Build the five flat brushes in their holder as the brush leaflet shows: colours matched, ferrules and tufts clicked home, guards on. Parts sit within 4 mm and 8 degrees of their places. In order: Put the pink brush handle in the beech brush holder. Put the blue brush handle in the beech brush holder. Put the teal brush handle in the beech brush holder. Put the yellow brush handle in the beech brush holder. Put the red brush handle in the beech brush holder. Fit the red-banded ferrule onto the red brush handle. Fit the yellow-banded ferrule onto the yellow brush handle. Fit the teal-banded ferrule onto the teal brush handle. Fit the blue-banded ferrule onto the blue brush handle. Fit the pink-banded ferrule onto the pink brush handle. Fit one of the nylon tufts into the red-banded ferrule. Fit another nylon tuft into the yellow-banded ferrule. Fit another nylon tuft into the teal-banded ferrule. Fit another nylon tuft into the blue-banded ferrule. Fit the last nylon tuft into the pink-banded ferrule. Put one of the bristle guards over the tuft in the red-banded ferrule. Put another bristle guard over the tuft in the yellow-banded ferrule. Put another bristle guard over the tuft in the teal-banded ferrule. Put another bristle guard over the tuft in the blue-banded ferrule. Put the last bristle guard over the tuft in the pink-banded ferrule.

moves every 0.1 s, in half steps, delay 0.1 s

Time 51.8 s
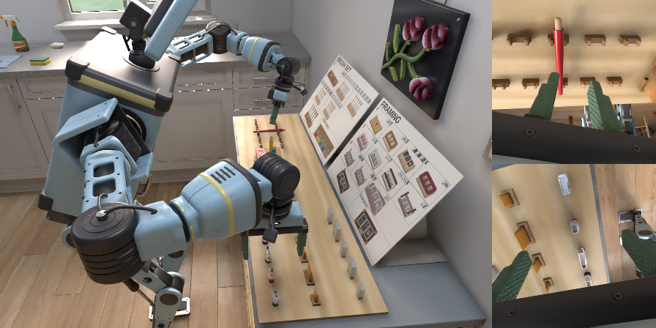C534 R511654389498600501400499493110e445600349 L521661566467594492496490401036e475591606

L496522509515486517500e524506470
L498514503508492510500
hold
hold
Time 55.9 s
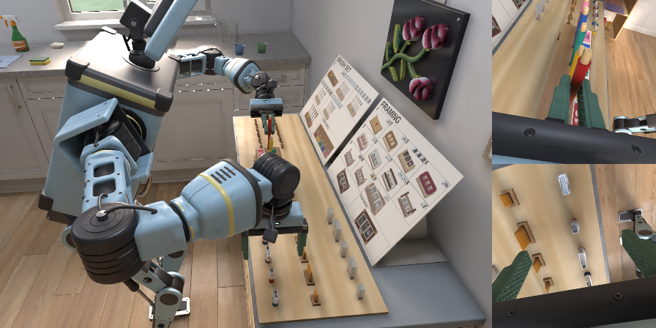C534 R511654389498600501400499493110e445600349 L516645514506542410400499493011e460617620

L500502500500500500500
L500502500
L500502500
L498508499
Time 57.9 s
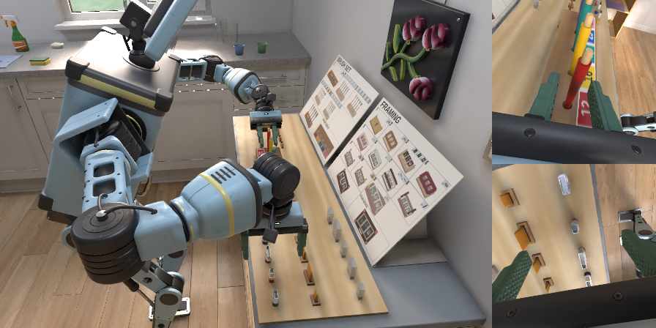C534 R511654389498600501400499493110e445600349 L516656514506542410400499493036e460623619

L495482537
L486472548496500500500
L474462552492496497500
L457452548483490496500e426482545
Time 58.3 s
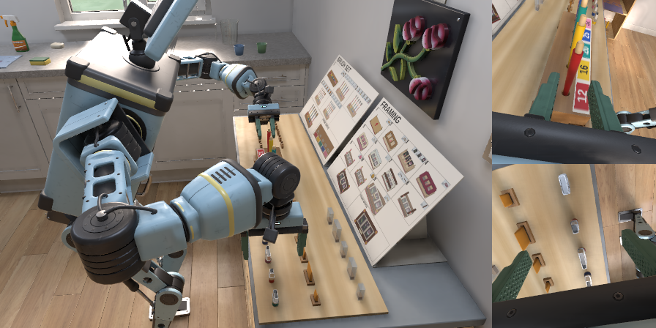C534 R511654389498600501400499493110e445600349 L512650524508540408400500492036e451621626

L444444542474488495500
L438442541471486493500
L437442543471484493500
L437440543470484495500
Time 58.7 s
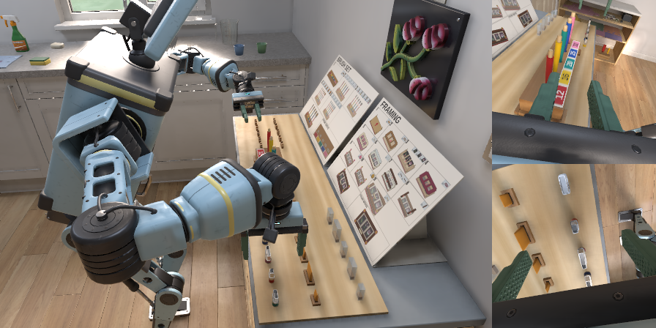C534 R511654389498600501400499493110e445600349 L499637533520520404402501480036e429617635

L441442540470486495500
L448450536474488495500
L457458529479488496500
L470470521485492497500
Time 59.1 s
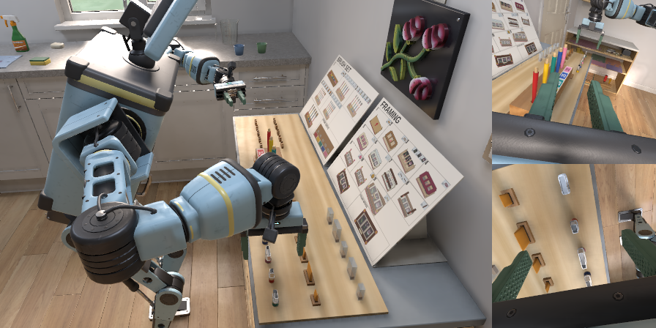C534 R511654389498600501400499493110e445600349 L488626541530501405405500470036e411607638

L481482514489496498500
L491492506
hold
L500500500
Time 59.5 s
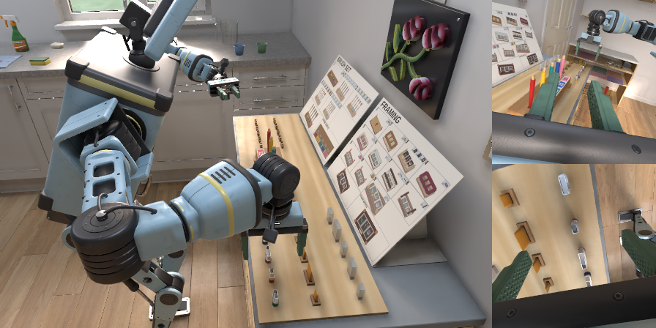C534 R511654389498600501400499493110e445600349 L485624543532496405405499468036e407603638

hold
R500502500500500500460
R500508500500500500460
R498514499500500500460
R499518497500500500460
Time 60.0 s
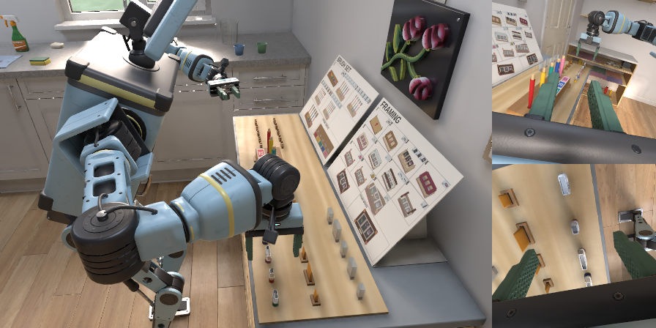C534 R511656388498600501400499493077e445600349 L485624543532496405405499468036e407604638

R499518497500500500460
R500518500500500500470
R500520500
R498518499
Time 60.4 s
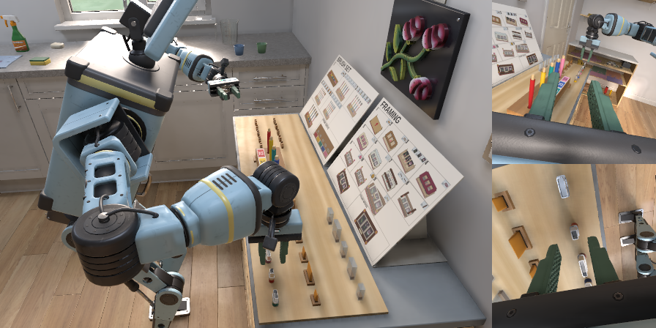C534 R510660388498600501400498493033e445601349 L485624543532496405405499468036e407604638

R499518497
R498520499
R498522499
R500528500
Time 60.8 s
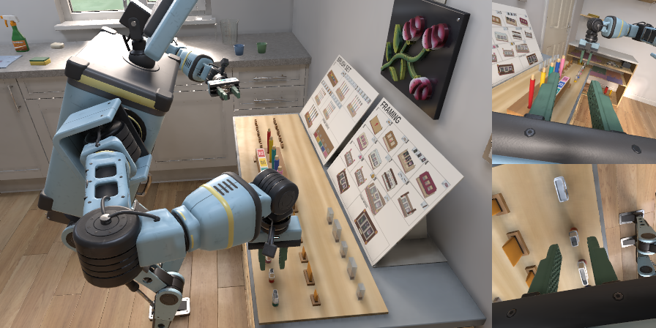C534 R510665388498600501400498493033e445602349 L485624543532496405405499468036e407604638

R500532500
R500524500
R501512498
R500506500
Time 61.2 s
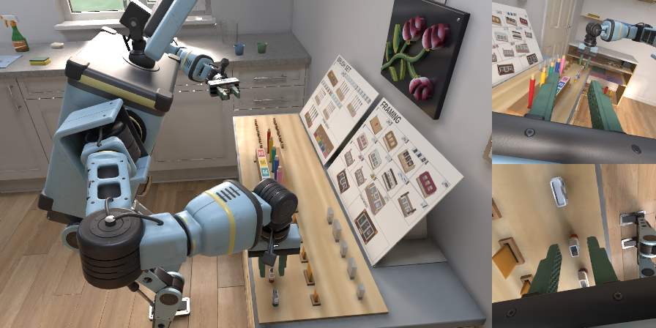C534 R510670388498600501400498493033e445603349 L485624543532496405405499468036e407604638

hold
hold
R500498500500500500467
hold
hold
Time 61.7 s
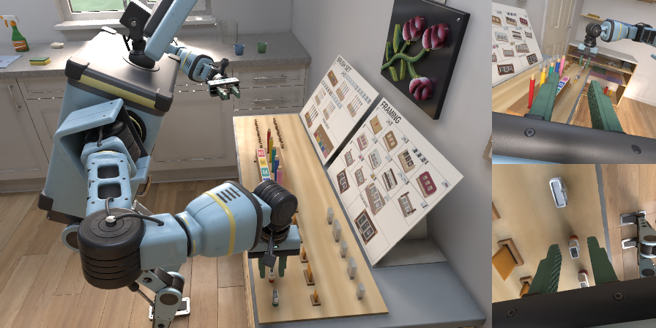C534 R510670388498600500400498493024e445603349 L485624543532496405405499468036e407604638

hold
hold
hold
R500496500
R500476500
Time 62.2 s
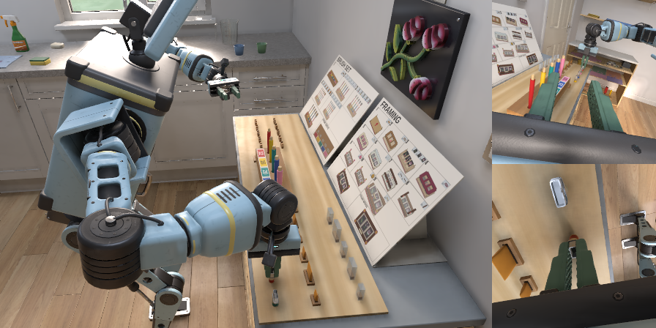C534 R510670388498600500400498493008e445603349 L485624543532496405405499468036e407604638

R502450501
R501424510
R500406522
R501406543
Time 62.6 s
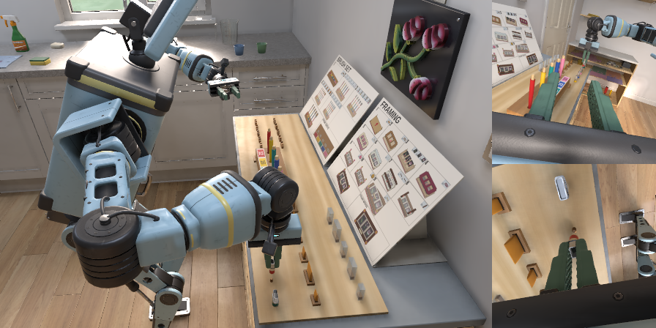C534 R510657389499600501400499493008e446600350 L485624543532496405405499468036e407604638

R503416562e540466519
R504432579e552456526
R504446590e557460530
R504460598e563462538
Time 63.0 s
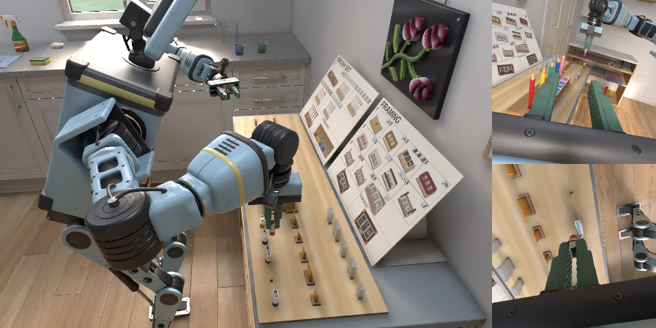C534 R511640404499600500400499493008e456592355 L485624543532496405405499468036e407604638

R503470602500500500500
R505480603
R505486606
R504492608
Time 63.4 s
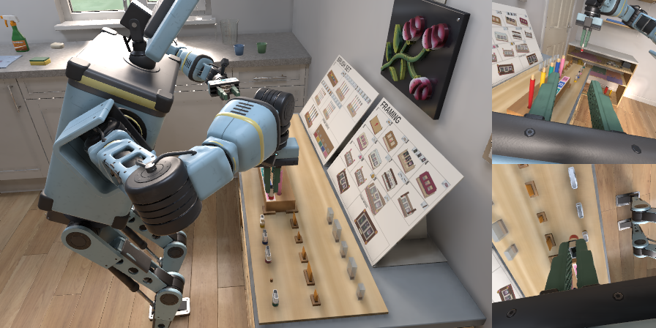C534 R513633427499600500400499493008e471585366 L485624543532496405405499468036e407604638

R504496608e564472570
R505498606e560470577
R505502606500500500500e557474582
R504504608e553482587
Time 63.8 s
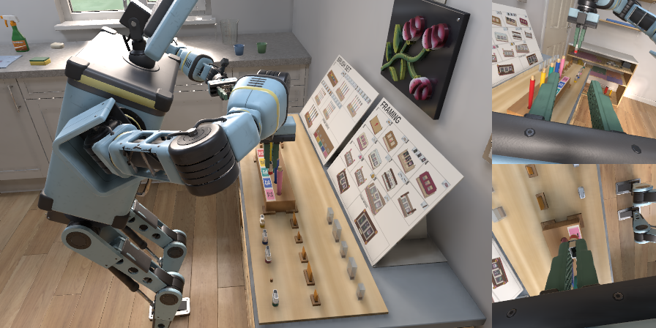C534 R514632451499600500400499493008e485578383 L485624543532496405405499468036e407604638

R504500608e547484590
R504500608e542488594
R505500606e535490594
R505502606e528492597
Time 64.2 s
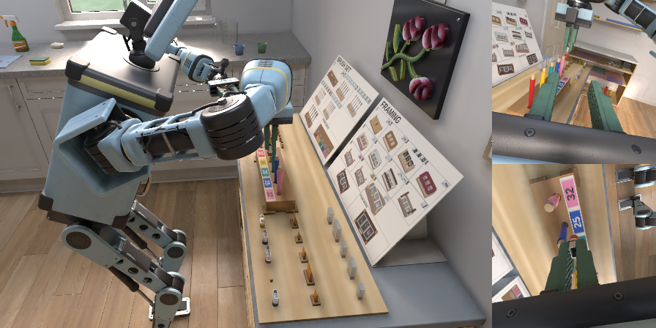C534 R515633475498600500400498493008e495575404 L485623543532496405405499468036e407604638

R504502608
R504500608
R504500605
R504502593
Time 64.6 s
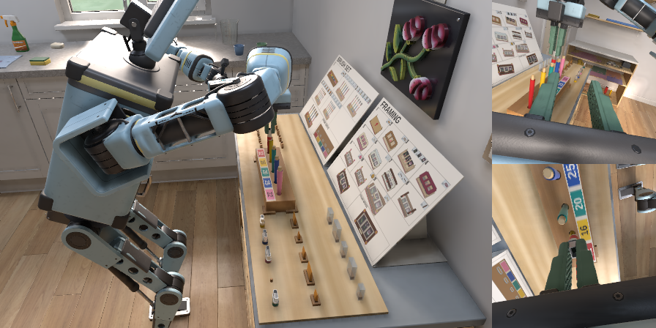C534 R516633499498600500400498493008e499576427 L485624543532496405405499468036e407604638

R504502579
R504500557
R502500534
R502500516
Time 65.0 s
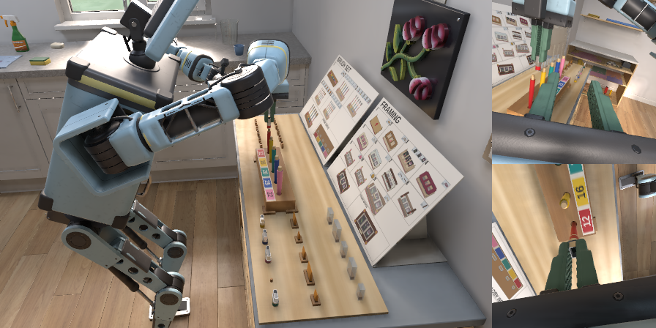C534 R517633514498600500400498493008e499577441 L485624543532496405405499468036e407604638

hold
hold
hold
R502504501
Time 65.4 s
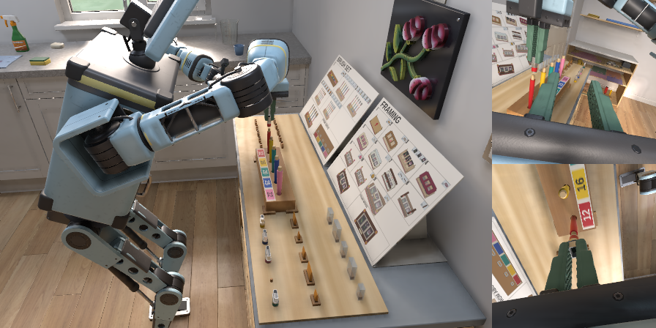C534 R517633516499600500400499493008e498577441 L485624543532496405405499468036e407604638

R501510503
R501514503
R500514500
R500516500
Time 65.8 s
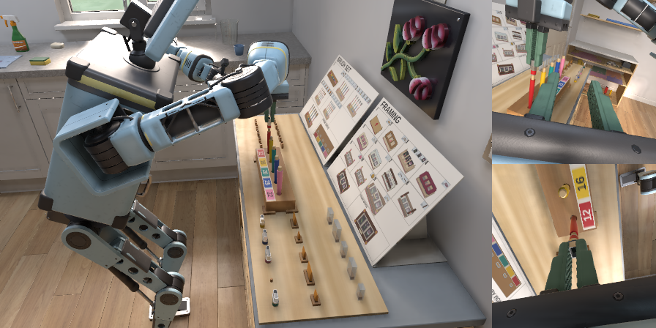C534 R517636516499600500400499492008e499578441 L485624543532496405405499468036e407604638

R500520500
R500524500
R500524500e501504498
R501524498
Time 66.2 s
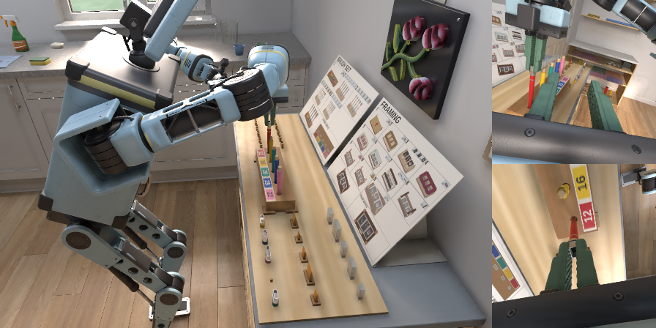C534 R517638516499600501400499493008e499579441 L485623543532496405405499468036e407604638

hold
R501510498
R501500498
R500492500
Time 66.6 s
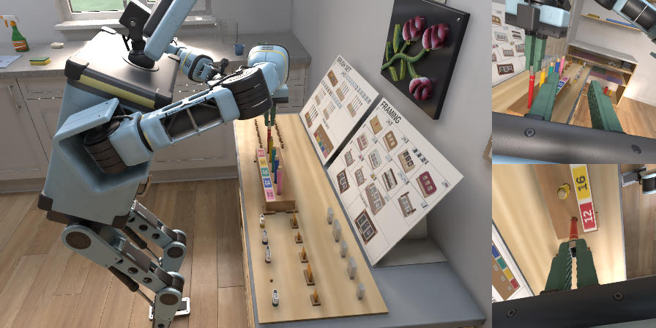C534 R517638516499600500400499493008e499579441 L485624543532496405405499468036e407604638

R498486499
R498488499
hold
hold
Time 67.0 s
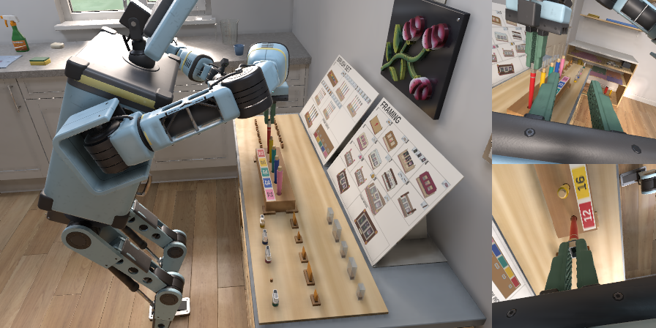C534 R517636516499600500400499493008e499578441 L485624543532496405405499468036e407604638

R500506500
R500512500500500500525
R500510500
hold
hold
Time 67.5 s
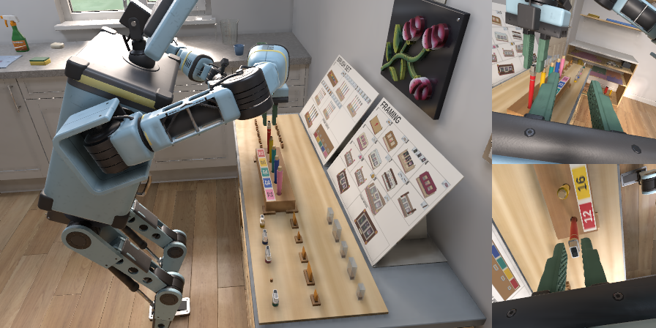C534 R517638516499600500400499493032e499579441 L485624543532496405405499468036e407603638

R498498499
R498480492
R498464477
R494472444
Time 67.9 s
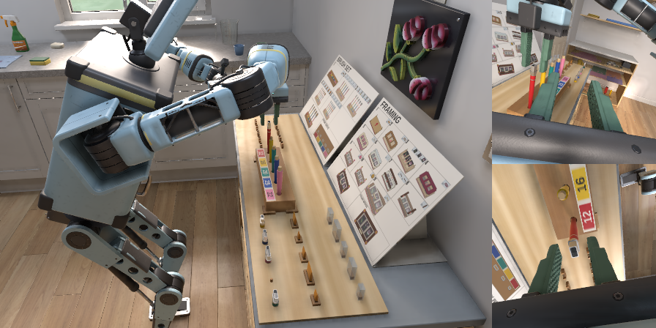C534 R517635515499600501400499493033e499577439 L485624543532496405405499468036e407603638

R491488411
R489498395
R488500393e488494393
R488500393e480494394
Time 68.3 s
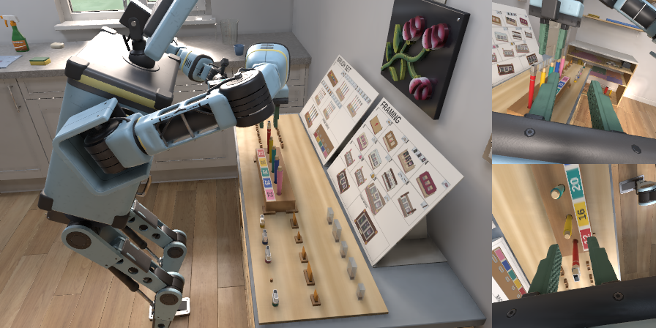C534 R515633495499600501400499493033e498575417 L485624543532496405405499468036e407603638

R487500394
R487502394
R488500393
R488500393
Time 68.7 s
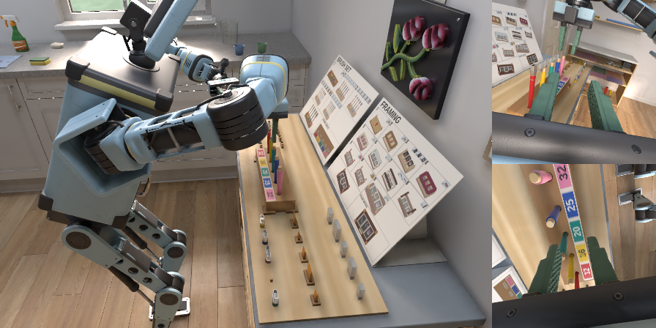C534 R512633472499600501400499493033e491577394 L485624543532496405405499468036e407604638

R489500395e449512405
R489500395e446514415
R487506399e442522417
R489536414e451532432
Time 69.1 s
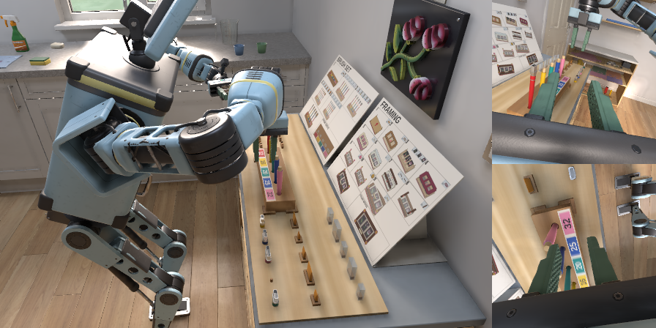C534 R509633448499600501400499493033e479581375 L485624543532496405405499468036e407604638

R493568434
R497590457
R500598478
R499590490500500500500
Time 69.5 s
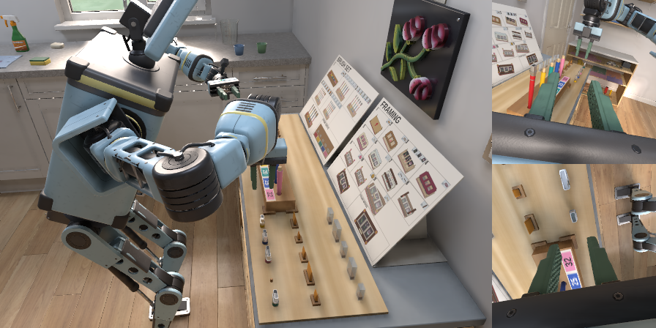C534 R508649435499600500400499493033e474591367 L485624543532496405405499468036e407604638

R498576496e504524498
R498556499
R500534500
R500516500
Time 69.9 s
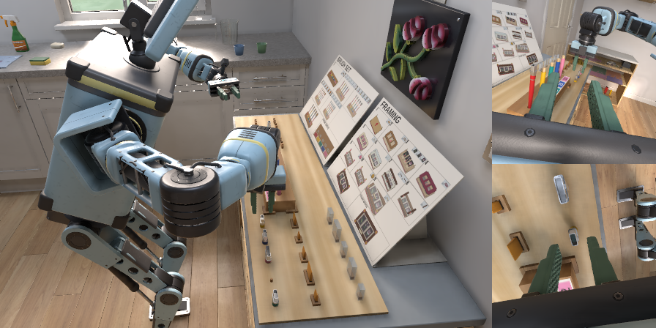C534 R507664434499600500400499492033e475595366 L485624543532496405405499468036e407604638

hold
hold
hold
R502510501
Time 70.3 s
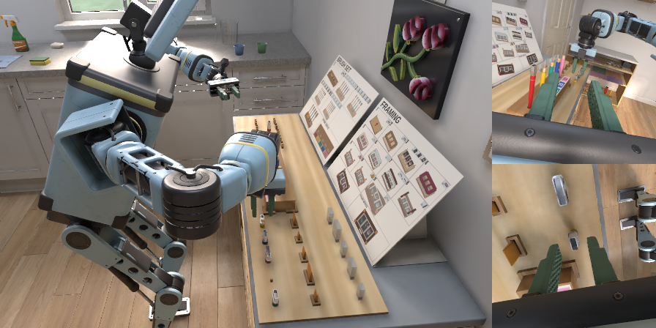C534 R507665434499600500400499492033e475595366 L485624543532496405405499468036e407604638

R502522501
R500522500
R500516500
R500510500
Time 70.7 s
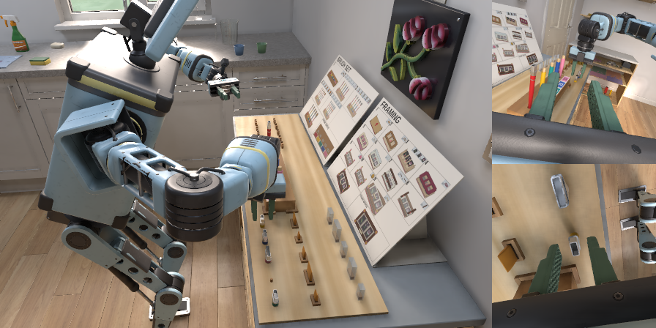C534 R508669435499600500400499493033e476597367 L485624543532496405405499468036e407604638

R500506500
hold
hold
R500500500500500500467
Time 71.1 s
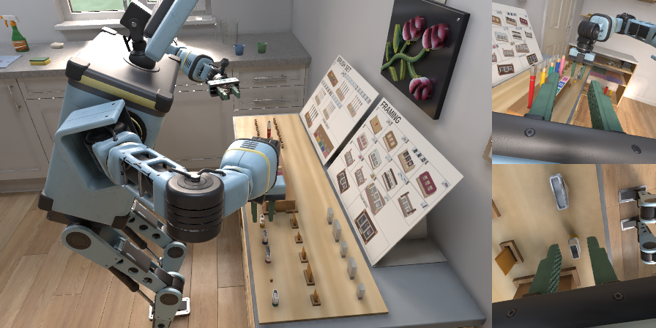C534 R508670435499600500400499493033e476598367 L485624543532496405405499468036e407604638

hold
hold
hold
hold
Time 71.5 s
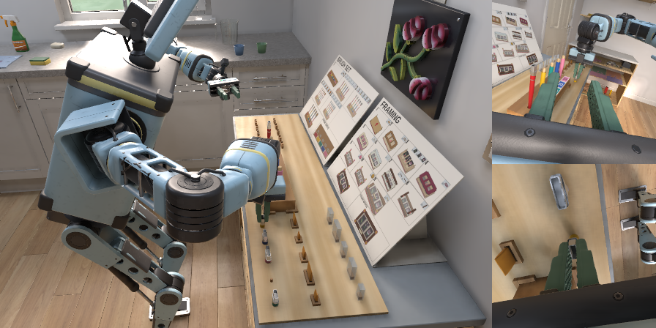C534 R508670435499600500400499493008e476598367 L485624543532496405405499468036e407604638

hold
R500496500
R500476500
R499452502
R499424502
R501404503e490456501
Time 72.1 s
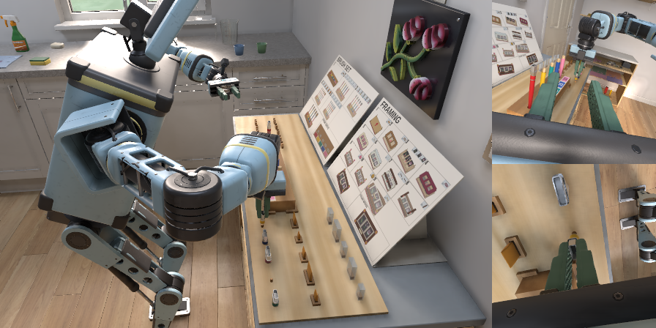C534 R507662435499600500400499492008e474594366 L485624543532496405405499468036e407604638

R502396508
R502398518
R505410537
R509424556
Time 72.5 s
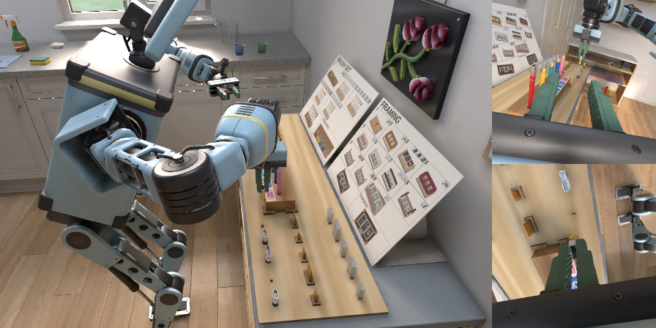C534 R508640438499600501400499493008e476584370 L485624543532496405405499468036e407604638

R513456580e548460566
R515488598e555466581
R515502605
R515504605
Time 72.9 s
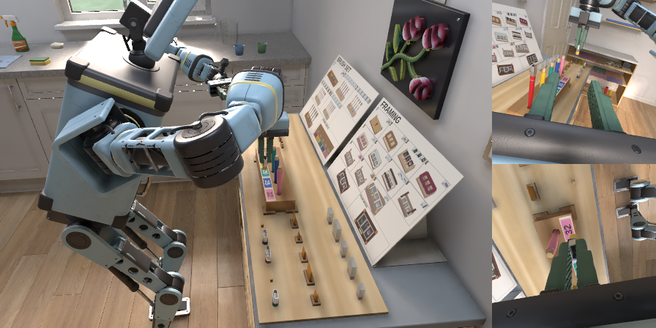C534 R511632457498600500400498493008e487577387 L485624543532496405405499468036e407604638

R516504604
R516502604e536488595
R516502604
R515502602
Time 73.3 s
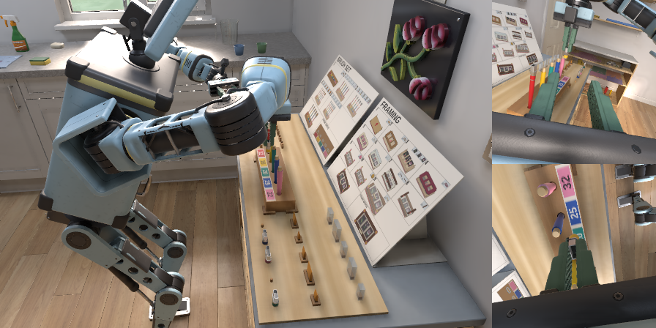C534 R515632480498600500400498493008e496575408 L485624543532496405405499468036e407604638

R512502591
R512502577
R509502553
R505500532
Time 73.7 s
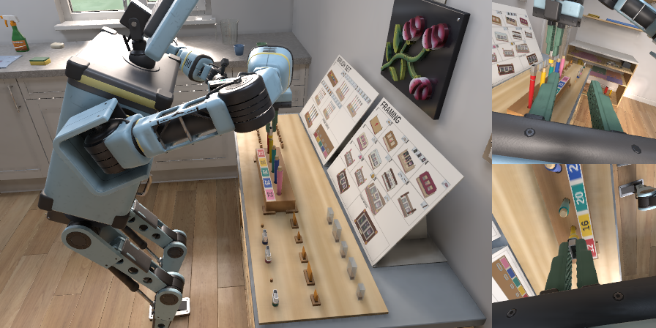C534 R518633499498600500400498493008e499576425 L485624543532496405405499468036e407604638

R505500515
hold
hold
hold
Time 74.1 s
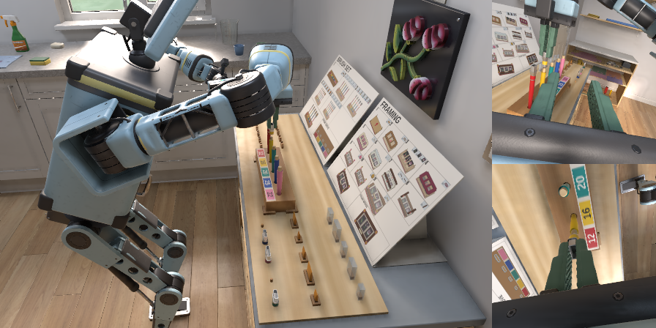C534 R518633502499600501400499492008e499576427 L485624543532496405405499468036e407604638

R500506500
R500512500
R500514500
R500514500
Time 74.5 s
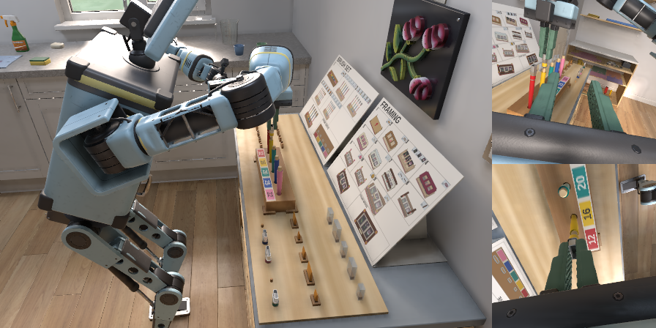C534 R518635502499600501400499493008e499577427 L485624543532496405405499468036e407604638

R498518499
R498520499
R500524500
R502524501e501502503
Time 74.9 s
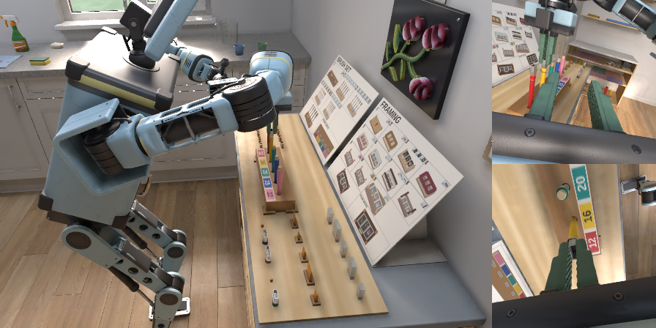C534 R518638502499600501400499493008e500579427 L485623543532496405405499468036e407604638

R501526498e502506504
R501522498
R501512498
R501502498
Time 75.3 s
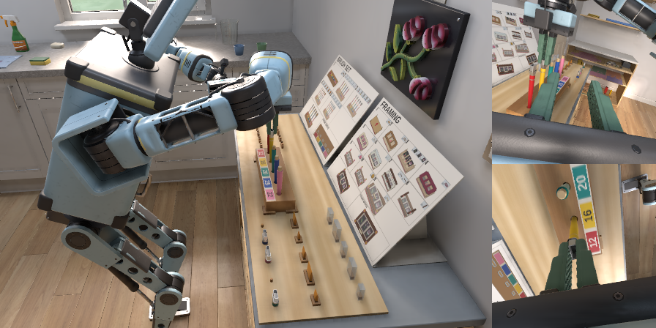C534 R518638502499600501400499493008e500578427 L485624543532496405405499468036e407604638

R500494500
R500488500
R500488500
hold
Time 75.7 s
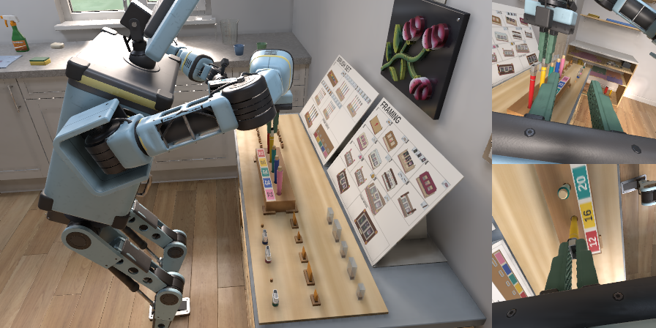C534 R518637502499600501400499493008e500578427 L485624543532496405405499468036e407604638

hold
hold
R500506500
R499512502500500500525
R500510500
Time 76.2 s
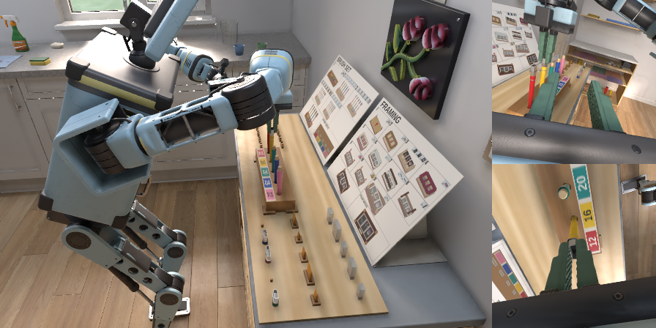C534 R518637502499600501400499493009e500578427 L485624543532496405405499468036e407604638

hold
hold
R498498499
R498480492
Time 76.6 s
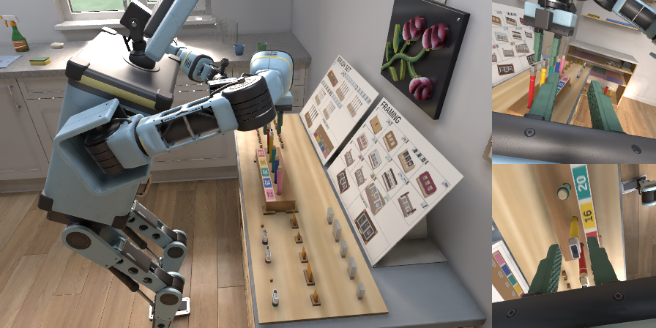C534 R518638501499600501400499493033e500578427 L485624543532496405405499468036e407604638

R498464477
R498470444
R496488410
R497498394e481500400
